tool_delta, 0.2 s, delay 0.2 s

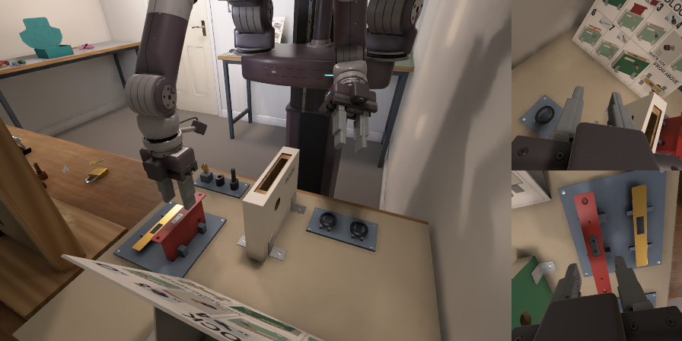R -177 356 426, 0 100 0, -90 0 43, 45. L 180 251 456, -14 56 -82, -97 -26 -1, 34. Base. Camera 491, -2 56 83, 100 3 0

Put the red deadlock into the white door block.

R502500501500501499500 L500500500 B500500500
